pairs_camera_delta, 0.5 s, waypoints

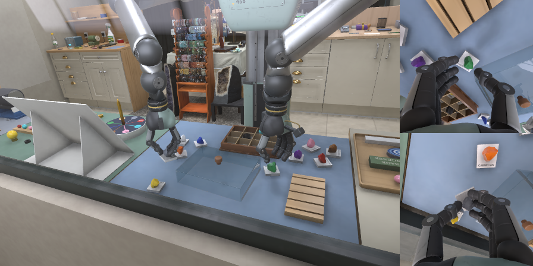R -113 55 858, 9 89 45, 98 -16 13, 19, tips 0 -17 144, 23 11 145, 0 20 147, -23 11 145. L 228 70 805, 8 88 47, -88 28 -37, 30, tips 0 25 145, 23 -23 147, 0 -23 147, -23 -23 147. Base. Camera 1310, -9 -89 -45

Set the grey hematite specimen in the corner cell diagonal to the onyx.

R: position x=+85 y=-46 z=+54 rotation rx=-0.2 ry=-9.7 rz=-7.1 grip=-15 thumb thumb_x=+0 thumb_y=+5 thumb_z=-2 index index_x=+0 index_y=+0 index_z=+0 middle middle_x=+0 middle_y=-11 middle_z=-4 ring ring_x=+0 ring_y=+0 ring_z=+0 | L: grip=+1 thumb thumb_x=+0 thumb_y=+0 thumb_z=+0 index index_x=+0 index_y=+1 index_z=-1 middle middle_x=+0 middle_y=-1 middle_z=-1 ring ring_x=+0 ring_y=+1 ring_z=-1 | base forward=+0 left=+0 turn_left=+0.0
